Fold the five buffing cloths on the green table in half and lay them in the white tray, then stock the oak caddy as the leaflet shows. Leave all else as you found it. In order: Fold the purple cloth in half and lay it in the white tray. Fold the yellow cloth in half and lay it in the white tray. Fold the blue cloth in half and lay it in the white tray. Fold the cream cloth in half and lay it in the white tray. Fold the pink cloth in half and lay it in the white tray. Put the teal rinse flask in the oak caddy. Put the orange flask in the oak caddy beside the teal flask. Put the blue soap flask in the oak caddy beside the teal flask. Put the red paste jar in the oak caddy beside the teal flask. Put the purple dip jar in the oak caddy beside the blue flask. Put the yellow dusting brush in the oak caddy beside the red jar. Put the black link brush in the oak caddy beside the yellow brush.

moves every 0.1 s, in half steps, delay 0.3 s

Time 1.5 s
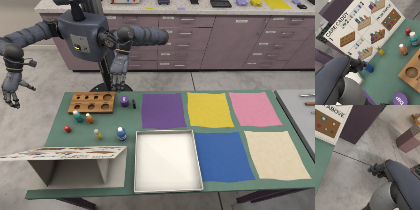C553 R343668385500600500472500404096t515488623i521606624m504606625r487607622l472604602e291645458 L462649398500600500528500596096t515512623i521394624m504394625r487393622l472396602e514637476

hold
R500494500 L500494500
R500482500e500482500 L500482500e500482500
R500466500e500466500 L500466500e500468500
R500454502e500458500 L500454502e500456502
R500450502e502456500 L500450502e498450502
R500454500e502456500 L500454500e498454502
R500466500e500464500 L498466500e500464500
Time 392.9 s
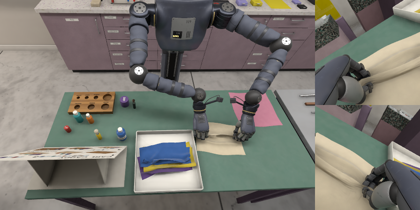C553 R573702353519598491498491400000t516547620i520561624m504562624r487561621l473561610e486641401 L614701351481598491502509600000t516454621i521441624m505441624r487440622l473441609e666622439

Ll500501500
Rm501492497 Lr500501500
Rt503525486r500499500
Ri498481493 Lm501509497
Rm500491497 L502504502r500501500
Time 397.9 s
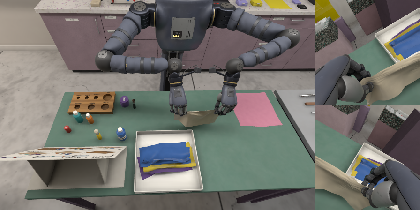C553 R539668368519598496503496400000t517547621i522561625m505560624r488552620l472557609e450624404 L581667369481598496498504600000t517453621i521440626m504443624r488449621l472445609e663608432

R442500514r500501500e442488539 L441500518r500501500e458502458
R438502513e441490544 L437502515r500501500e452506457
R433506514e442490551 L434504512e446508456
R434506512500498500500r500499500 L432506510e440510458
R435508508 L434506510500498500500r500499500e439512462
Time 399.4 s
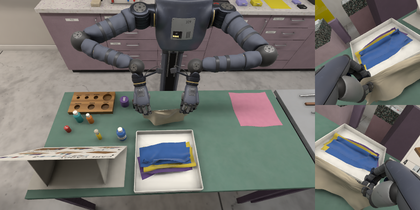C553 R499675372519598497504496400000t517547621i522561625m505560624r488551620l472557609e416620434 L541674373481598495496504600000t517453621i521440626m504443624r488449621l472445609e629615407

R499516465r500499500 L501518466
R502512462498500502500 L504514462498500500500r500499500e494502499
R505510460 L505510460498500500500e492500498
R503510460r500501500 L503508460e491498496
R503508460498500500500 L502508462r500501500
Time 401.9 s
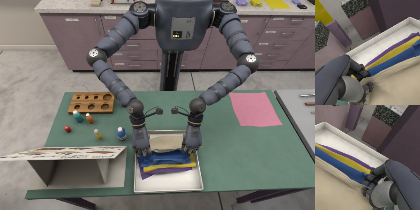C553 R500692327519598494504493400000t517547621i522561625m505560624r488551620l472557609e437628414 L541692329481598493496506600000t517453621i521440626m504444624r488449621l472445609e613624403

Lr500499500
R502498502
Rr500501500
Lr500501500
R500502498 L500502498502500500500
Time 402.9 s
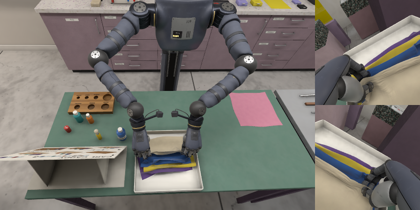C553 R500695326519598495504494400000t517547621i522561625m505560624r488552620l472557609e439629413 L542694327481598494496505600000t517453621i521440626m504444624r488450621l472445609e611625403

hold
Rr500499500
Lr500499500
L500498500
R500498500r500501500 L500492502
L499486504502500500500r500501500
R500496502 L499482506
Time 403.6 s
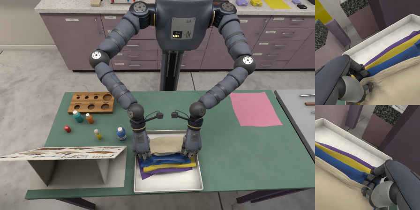C553 R500696325519598496504495400000t517547621i522561625m505560624r488552620l472557609e440630412 L541695327481598494496505600000t517453621i521440626m504444624r488449621l472445609e610626403

R500494502r500499500 L500480508
L500480508502500500500r500499500e509482498
R500496502e498492500 L500480508504500499500e503480495
R500494502r500501500 L497480512504500499500
R500494502 L499480514506500501500r500501500
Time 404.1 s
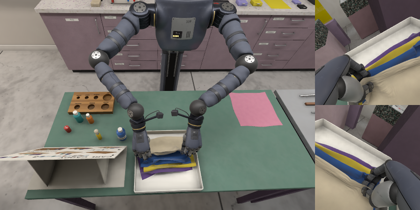C553 R500695325519598496504495400000t517547621i522561625m505560624r488552620l472557609e439629412 L541692328481598495496505600000t517453621i521440626m504444624r488450621l472445609e612624403

R500496502 L499484516506500501500
R500496502r500499500 L498492518506500499500
R500496502r500498499 L498498520r500499500
L500498518504500501500
Rr500501500 L500500516504500501500
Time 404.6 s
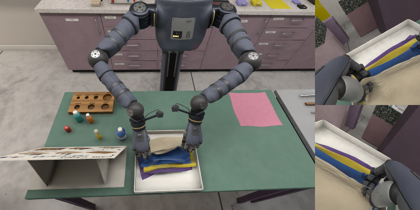C553 R500694326519598496504495400000t517547621i522561625m505560624r488552620l472557609e439628412 L541686332481598499496500600000t517453621i521440626m504444624r488449621l472445609e614620403

Rr500501501 L500500510504500501500r500501500
R500500502
Rr500499500
Rr500501500 Lr500499500
hold
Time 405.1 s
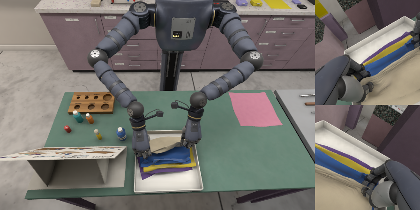C553 R500693326519598496504495400000t517547621i522561625m505560624r488552620l472557609e438628412 L540686336480598503496497600000t517453621i521440626m504444624r488449621l472445609e615620403

Rr500501500
R500498500r500499499 L500496502498500500500r500501500
Rr500498499 L499490504
R500496502 L499486504496500499500
R502496502 L499482506r500499500
R502496502 L498482510496500499500
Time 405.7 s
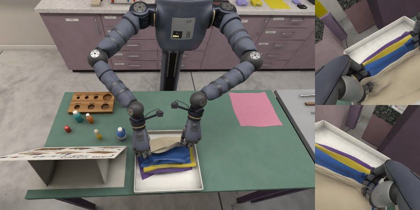C553 R500693326519598496504495400000t517547621i522561625m505560624r488552620l472557609e438628412 L540686336481598502496497600000t517453621i521440626m504444624r488449621l472445609e615620403

R500496502 L496484509
R499496504 L497486512498500502500r500501500
R499496504 L497488514498500502500e506488499
L497490512498500500500
R500498502 L498492510t500489495i499513495
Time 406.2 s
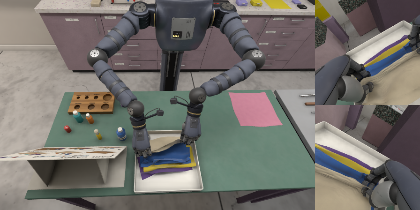C553 R500692327519598496504495400000t517547621i522561625m505560624r488551619l472557609e438628413 L539682338481598499496500600000t517453621i521440626m504444624r488448621l472445609e617618403

Lt501485493i499515494m501504498r500499500
Lt501482491i499517493m501505498
Lt502479489i499519492m501506497r500500499
Lt503476486i499521491m500507497r500502499
Lt503473484i499523490m500508496r500503499
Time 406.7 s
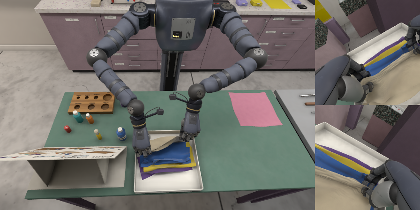C553 R500691327519598496504495400000t517547621i522561625m505560624r488551619l472557609e437628413 L538680341481598498496501600000t517453621i521440626m504444624r488449621l472445609e618616403

hold
hold
Li499524490l500501500
hold
Lt502473484m501507497
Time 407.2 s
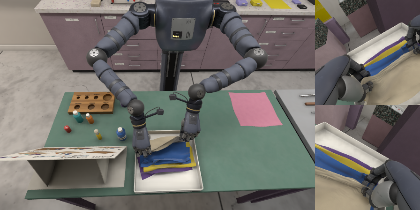C553 R500691327519598496504495400000t517547621i522561625m505560624r488551619l472557609e437628413 L538680341481598498496501600000t517452621i520439626m504445624r488452620l472445609e618616403

Lr500501500
hold
Lm500504498
hold
hold
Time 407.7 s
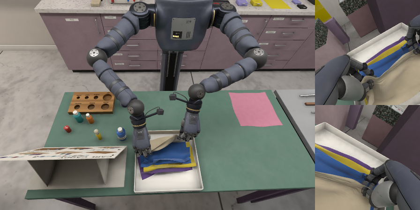C553 R500691327519598496504495400000t517547621i522561625m505560625r488551619l472557609e437628413 L538680341481598498496501600000t520450620i530441626m504449622r488452620l472446609e618616403

Ll500501500
hold
L501498506498500500500
R498500502 L499500512
R497500503 L498500518
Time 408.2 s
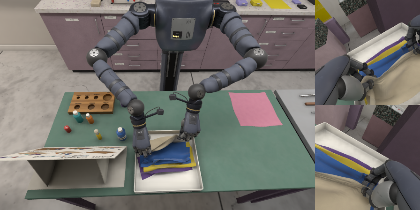C553 R500691327519598496504495400000t517547621i522561625m505560625r488551619l472557609e437628413 L538680341481598498496501600000t520449620i530441626m504449622r488453620l472446609e618616403

R497502503500500500500 L497502522498500502500
R496502501 L498504518
L499508512
R494504499 L503514507
R494506499 L503522505
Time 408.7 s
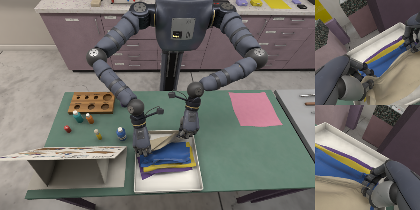C553 R500691328520598496504495400000t517547621i522561625m505560625r488551619l472557609e437628413 L538680344481598496496503600000t520449620i530441626m504449622r488453620l472447609e619616403

R496506499 L504522501
R496506499 L505520497
R497506497 L504516491
L505514485
R497504495 L506514483
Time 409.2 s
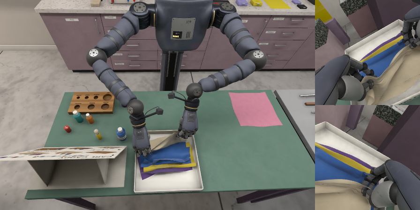C553 R500692328520598496504495400000t517547621i522561625m505560625r488551619l472557609e437628413 L538684345481598496496503600000t520449620i530441626m504449622r488453620l472447609e619619404

L503514484e492500498
R498504498 L503512484
R501504496 L506510483
R501504496 L506512483i489522491
R501504496 L504512482
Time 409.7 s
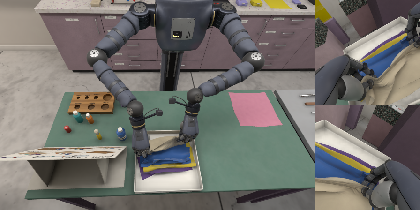C553 R499693327519598496504495400000t517547621i522561625m505560625r488551619l472557609e437628413 L539688341481598496496503600000t520449620i530441626m504449622r488453620l472447609e617621404

R501504496 L504512482i489521491
R498504498 L503512484m501505498
R498502498 L501514486
R501502496 L503514486
R501502496 L503512486
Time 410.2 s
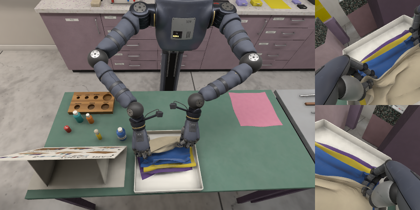C553 R500694326519598496504495400000t517547621i522561625m505560625r488551619l472557609e438629413 L540691336481598496496503600000t520448620i531443626m504448622r488453620l472447609e615623403

R500502498 L502510490
L501506494t499484491i489516494m500503499
R500500500 Lt498491496i489512496m500501500r500499501
Lt498495498i491511496m500500501r500498501
Li495514495r500499501
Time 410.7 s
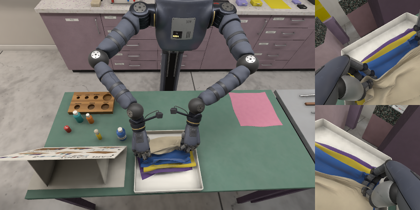C553 R499695325519598496504495400000t517547621i522561625m505560624r488551619l472557609e439629412 L540695333481598496496503600000t519448620i531443626m504448623r488453620l472447609e613625403

Lm500501500
Lt500493497
Ll500501500
Li497516494
R500500500502500500500 L501498494
R500500500504500501500 L505498489
L503498486
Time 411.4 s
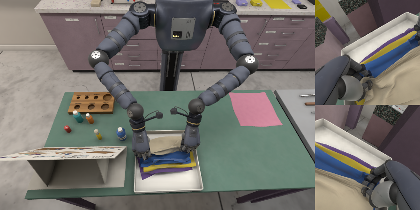C553 R499695325519598496504495400000t517547621i522561625m505560624r488551619l472557609e439629412 L540695332481598496496503600000t517449620i524439627m504448624r488451621l472448609e613625403

Rt503527484 L501498486t500494498
Rt501517491i498484494m500493497r500502501l500501500 L500498490t499500500i497512496m501498500r500497500l500497500
R498498498t499498500i499494498m499499500r500508502l500505500 L501500496498500500500t499510502i497506497m501495501r500492501l500494500
R499498496498500500500t498486503i499501500m499502501r500511502l500507500 L500500498t498520504i497500498m500490502r500487501l500489500
R501498496496500499500t498483503i500503500m499504501r500510501l500507500 L501498496496500499500t498518504i498503498m500493502r500491500l500494500
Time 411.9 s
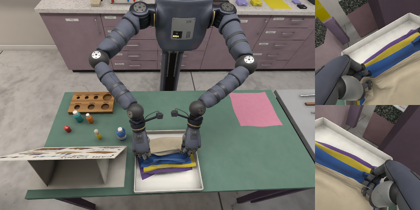C553 R500695325519598497504497400000t517547621i522561625m505560624r488551619l472557609e440629412 L541695329481598496496503600000t517448620i524438627m504448624r488451621l472448609e611625403

R501498496494500499500t498482503i500507501m500506501r500508500l500506500 L499496494492500500500t498519503i500494500m500490501r500491500l500491500
R501496496490500500500t500492501i500504500m500504500 L499496496490500500500t499507501i500496500m500495500
R501496496488500499500t500494500i500505500m500505500r500506500l500505500 L501496496490500500500t500507500i500492500m500493500r500492500l500491500
R501496496488500499500t500498500 L501496496488500499500t500501499i500497500m500498499r500497500l500496500e506498501
R501494494486500499500t500495500i500506500m500505500r500506500l500506500 L501494496486500499500t500506500i500493501m500494500r500494500l500493500
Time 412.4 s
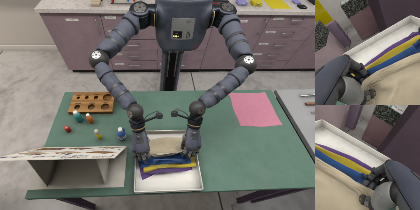C553 R499695324520598494504493400021t515529625i521564625m504565626r488564621l472566609e439629412 L541694328481598492496508600018t515470625i521438625m504437626r488437622l472436609e611625403

R501492494486500499500i500504500 L501492496486500499500t500503500i500497500m500497500r500497500l500497500
R501492496490500500500t500494500i500505500m500506500r500505500l500506500 L501492496490500500500t500507500i500493500m500493500r500493500l501493500
R501490496490500500500t500496500m500504500l500503500 L499492496492500500500t500503500i500497500m500497500r500497500l501497500
R501490494t500494500i500506500m500506500r500505500l500506500e498496502 L499490494492500500500t500507500i500494500m500494500r500494500l500494500
R499490494496500499500t500496500i500503500m500503500l500503500 L501488494t500504500l500497500
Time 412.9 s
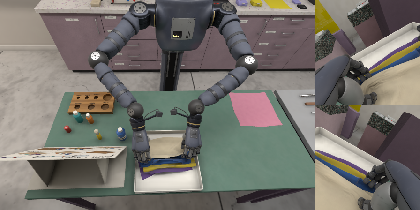C553 R500693322520596482504481402033t515523624i521571625m504571625r488572621l473574610e438632414 L541693326482596480496519598031t515476625i521430625m504430625r488430622l472427609e613626404

R499486494t500494500i500506500m500506500r500506500l500506500 L501486494498500500500t500507500i500494500m500493500r500493500l500494500
R501484496i500503500m500503500r500504500l500503500 L501484496t500503500i500497500m500497500r500497500l500497500
R501480496t500494500i500506500m500506500r500506500l500506500 L499482496502500500500t501506500i500494500m500494500r500494500l500495500
R501478496504500501500t500496500i500503500m500503500r500503500l500503500 L499480496504500501500t501504500i500496500m500497500r500497500
R499478496t500494500i500506500m500506500r500506500l500504500 L499478496504500501500t500507500i500493500m500494500r500493500l501495500
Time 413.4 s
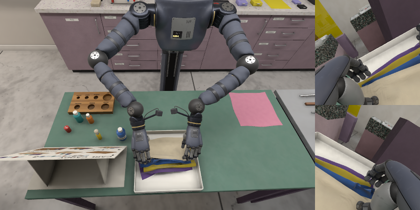C553 R500690320520595478504476403048t515516624i521578625m504579626r488579621l473581610e437632415 L541689324482595476496524597048t514484624i521422625m504421625r488421622l473419609e613625404

R501482496504500501500l500503500 L501480496504500501500t500505500
R500490500l500503500 L502488498i500497500l500498500
Lr500499500l500498500
Lm500499500
Ll500499500
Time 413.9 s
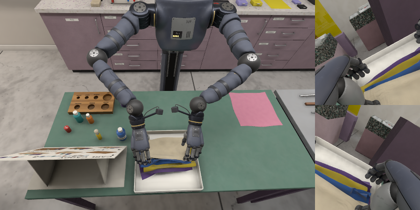C553 R500685319520596480504479402062t514508625i521585625m504586626r488586621l472588610e437628413 L541684323481596479496521598063t515492625i521414626m504415625r488413622l473413609e613622403

Rt501495500i500505500m500505500r500505500l500504499 Lt500505500i500495500m500495500r500495500l500496499
R501496504t501487500i500513500m500513500r500513500l500511495 L505498505t500513500i500487500m500487500r500488500l499489495
R502494509502500500500t500481499i500516500m500519500r500519500l499515493 L512494513502500498500t500519498i500484499m500481500r500484500l500489495e516486501
R502488517504500501500t500485498l499513494 L522488521504500499500t500514498e526478502
R503486525504500499500i500507498r500507500 L532484530506500501500i500493499r500492500l500493497
R507482532504500499500 L539484537506500501500r500496500l499494497
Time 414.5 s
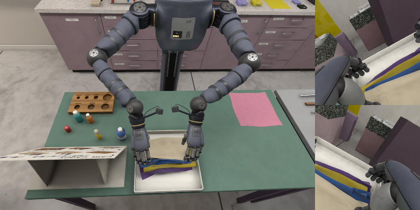C553 R500685320520596480504479402074t515502625i521592626m504591626r488592622l473592608e437628413 L542684324481596479496521598075t515498625i521408626m504409625r488408622l473408608e614622403

R508484537506500501500 L544484542506500499500l499494497
R508486537506500501500e483486511 L547490545508500500500
R508490537504500499500e486488509 L549496546508500500500
R508494539504500499500 L551500548508500500500
R510496539506500501500 L551500548506500499500
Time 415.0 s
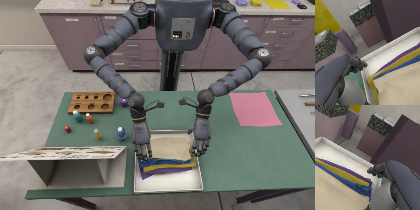C553 R501681327520597484504483402096t515488623i521602626m504606626r488607622l472604602e434626415 L551680332481597483496516599096t515512623i521395624m504394625r488393622l472397603e626617406

R509496541506500501500 L553500548506500501500e557486531
R511494541 L555500549508500502500
R511496541504498499500 L557502549508500500500
R511496541506500499500 L559502550506500499500
R511496543506500501500 L559502550506500499500
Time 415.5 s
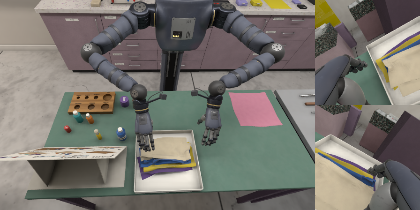C553 R503679338520597488504487401096t515488623i521601626m504606626r488607622l472605602e430624418 L565680346481598489496510599096t515512623i521395624m504394625r488393622l472396602e642614413

R511496543504500501500 L559504550506500499500
R511498541504500501500 L556504551506502501500
R512498539504500499500e495492505 L556502551506502501500e550488552
R512498539504498499500 L556502551506500499500e543488555
R512498539504498501500 L554504551506500499500e543492558
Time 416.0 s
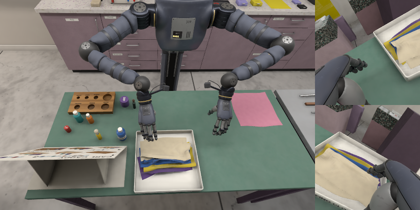C553 R506678350519598492504491400096t515488623i521601626m504606626r488607622l472605602e427624421 L581680360481598495495505600096t515512623i521395624m504394625r488393622l472396602e657613425

R510500537504500501500 L552506550506500501500e538494560
R511498535504500501500 L552504550506500501500
R511498533504500501500 L551504550506500499500
R510498531 L548504551504500499500
R510502531502500500500 L548506553504500499500
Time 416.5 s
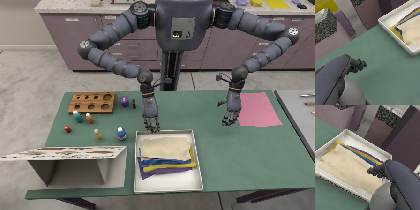C553 R509678361519598495504494400096t515488623i521601626m504606626r488607622l472605602e426623422 L596681374480598500496500600096t515512623i521395624m504394625r488393622l472396602e670611442

R508502530504500499500 L547508555504500499500
R508502528 L545510557504500501500
R508502528502500500500 L544512559504500501500
R510502529502500500500 L544514559504500499500
R509502526 L543516558504500499500
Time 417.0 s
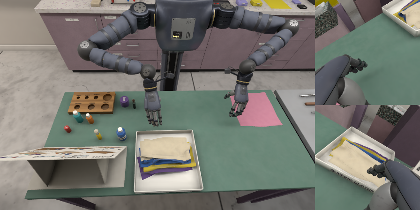C553 R512678369519598498504497400096t515488623i521601626m504606626r488607622l472605602e425624423 L610683389481598504496496600096t515512623i521395624m504394625r488393622l472396602e678610461

R509504524502500500500 L541516554504500499500
R507504522 L538516549504500501500
R506504518502500500500 L534518542504500501500
R505504515e500496498 L532520534504500499500
R505504513 L528522522504500499500
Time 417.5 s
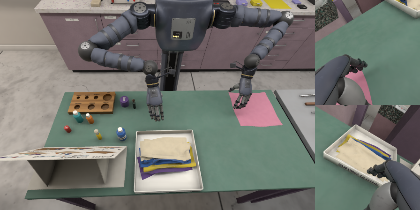C553 R514678377519598500504499400096t515488623i521601626m504606626r488607622l472605602e426626423 L622687405481598507495492600096t515512623i521395624m504394625r488393622l472396602e681610482

R506504510 L523522515
R505506507 L518520510502500500500
R505502505 L513518507502500500500
R503502503 L509514504
L506508501
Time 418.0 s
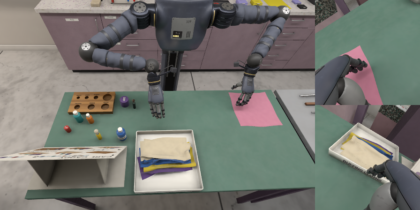C553 R516679381519598500504500400096t515488623i521602626m504606626r488607622l472605602e426626423 L630692413481598510496489599096t515512623i521395624m504394625r488393622l472396602e680609493

R500500500
hold
hold
R500500500
hold
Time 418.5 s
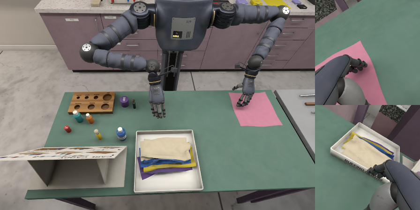C553 R517680382519598500504500400096t515488623i521602626m504606626r488607622l472605602e427627422 L632695414481598511496488599096t515512623i521395624m504394625r488393622l472396602e680609493

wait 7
L500510498
L498518498
L498518498502500500500
L500516500
L502512502
L500508502
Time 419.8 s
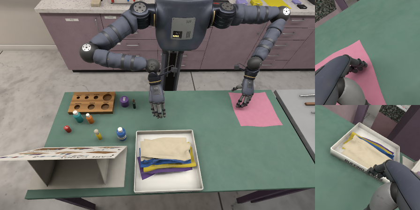C553 R517680382519598500504500400096t515488623i521602625m504606626r488607622l472605602e427627422 L632698414481598511496488599096t515512623i521395624m504394625r488393622l472396602e680609491

L494506501
L485506501
L478506499
L471506500
L465506501m503500501
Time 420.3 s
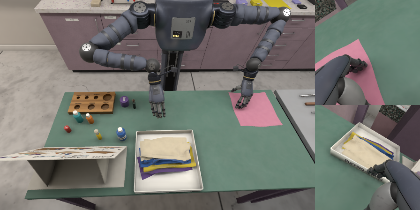C553 R517680382519598500504500400096t515488623i521602625m504606626r488607622l472605602e427627422 L631699413481598510495489599096t515512623i521395624m503394625r488393622l472396602e680609489

L463506500m504500501
L461506500
L461506502m504501501
L457506501m504502502
L455506500
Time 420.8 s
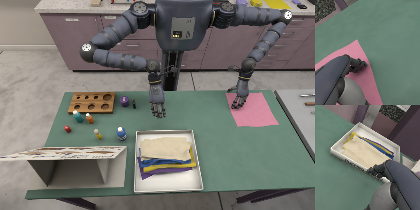C553 R517680382519598500504500400096t515488623i521602625m504606626r488607622l472605602e427627422 L624699413481598510495489599096t515512623i521395624m502392625r488393622l472396602e681610484

L452506502
L451506501m504503501e495506448
L449506501
L449506501m503504501
L449506501
